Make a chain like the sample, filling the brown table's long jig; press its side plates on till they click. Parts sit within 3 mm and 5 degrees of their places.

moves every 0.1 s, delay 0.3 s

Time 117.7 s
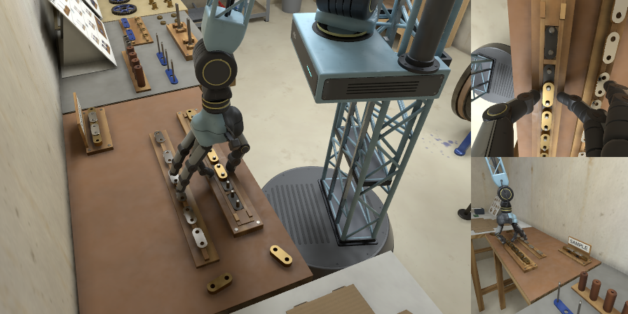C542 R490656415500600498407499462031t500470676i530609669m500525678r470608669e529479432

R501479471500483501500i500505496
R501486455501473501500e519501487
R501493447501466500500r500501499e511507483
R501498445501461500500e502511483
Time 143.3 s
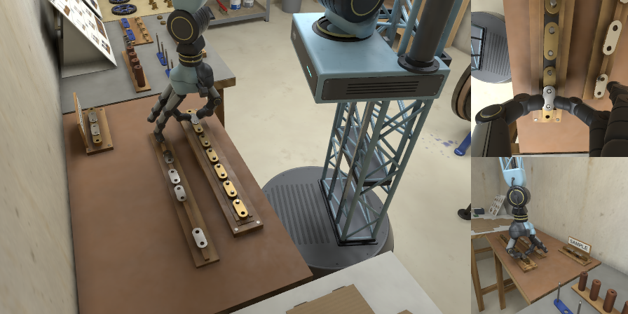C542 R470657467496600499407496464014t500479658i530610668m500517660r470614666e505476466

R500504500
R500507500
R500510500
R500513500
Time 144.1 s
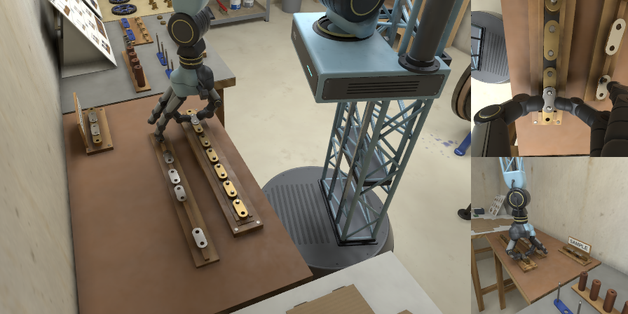C542 R470659467495600499407495464016t500479655i530610668m500518657r470614666e502478467

hold
R499505500
R499500500
R500497500
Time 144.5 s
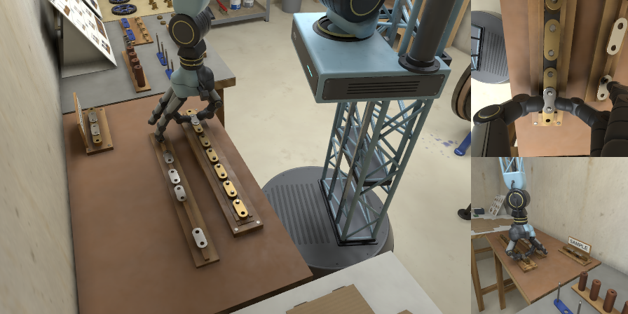C542 R470659467495600499407495464016t500479654i530610668m500518657r470614666e501478468

R500495500
R500496500
hold
hold
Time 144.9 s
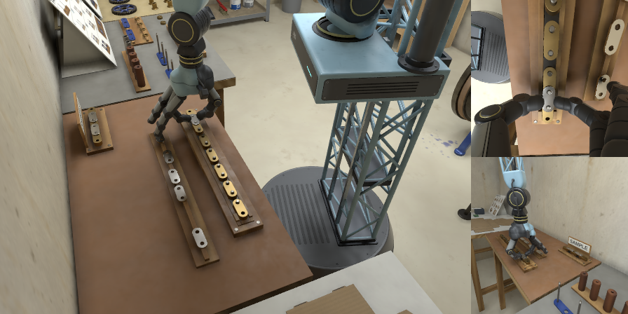C542 R470658467495600499407495464015t500479658i530610668m500517660r470614666e503477467

R500500500t500502499m500497499
R500501500t500501500m500499500
Rt500499500m500501500
R499499500
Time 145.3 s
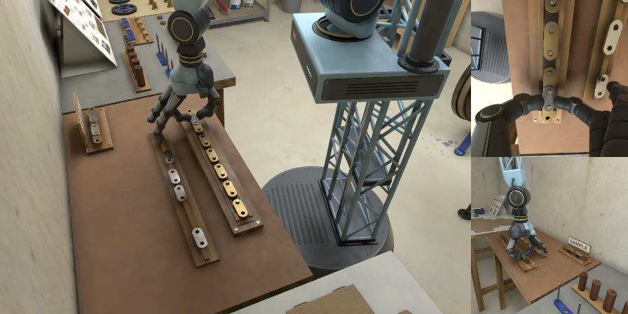C542 R470657467495600499407495464014t500479658i530610668m500517661r470614666e504477467

R496491497t500498500m500502500
R489483493m500502500
R477484485501499499500t500496499m500504500e515498474
R465490478501497498500i500503498m500505500r500503498e505507468
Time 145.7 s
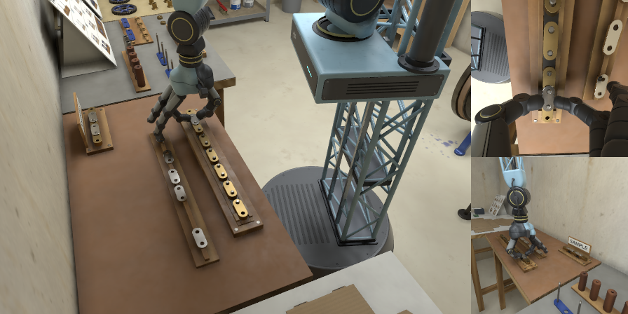C542 R469657467495600499407495464016t500478659i530610668m500517661r470614666e504477467

R459497475501497498500t500498500i500509494r500507495e495514470
R460499476500498499500i500510493r500508493e491515476
R469502481500498499500i500509493r500506495e490514483
R479503486t500501500i500507494r500505496e491511490
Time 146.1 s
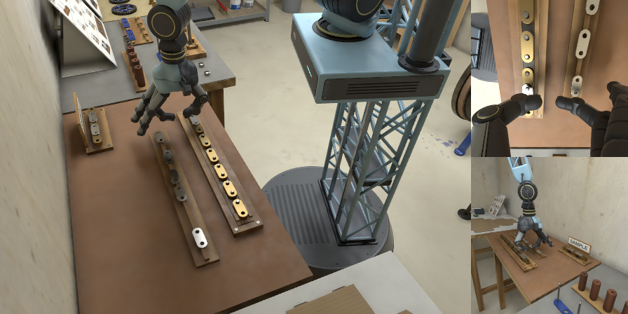C542 R456651458497600499408497461024t500475658i530613666m500522661r470617664e508478455

R489502494i500505496e495505496
Rr500504496
R500500500i500502499
Rr500504497
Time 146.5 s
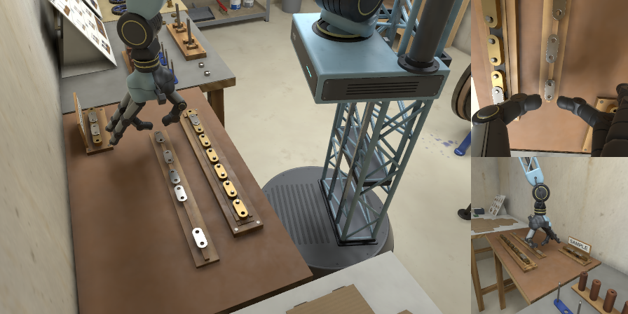C542 R446652452499600500409499459025t500475658i530623658m500523661r470621660e505483450

R500501500r500505496
R500508501r500504496
R501516501r500501499
R501519501r500500499
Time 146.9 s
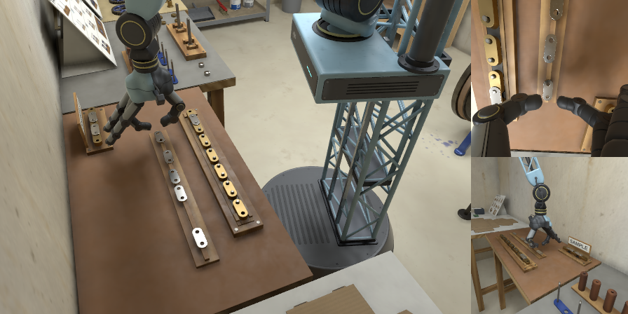C542 R446652452498600499409498459024t500475658i530625657m500523661r470623659e505482450

R500518501r500503497
R500514500499500501500
R500510500
hold
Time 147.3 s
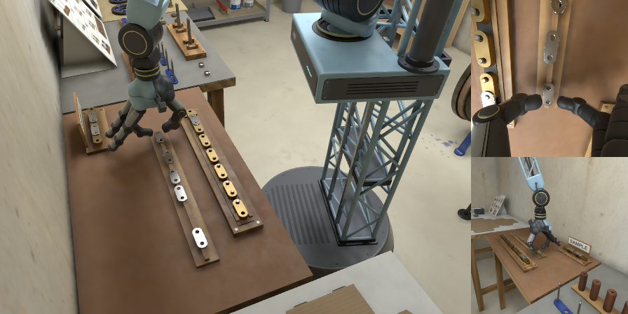C542 R446658452498600500409498459024t500475658i530625657m500523661r470622659e501486450

hold
hold
R500500500
Rt500502500m500497500r500502498
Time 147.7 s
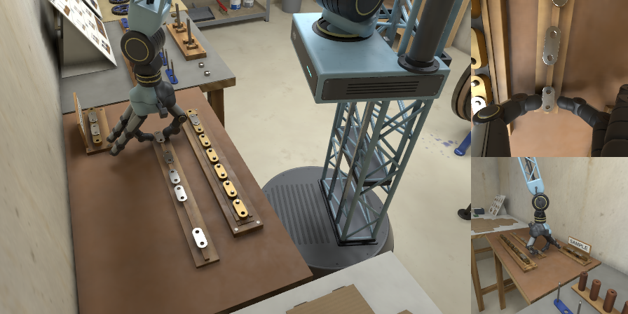C542 R446662452498600499409497459024t500475658i530625657m500523661r470623659e497488451

Rt500505500m500494500
hold
Rt500504500m500494500
Rt500503500m500494500
Rt500499499m500497498
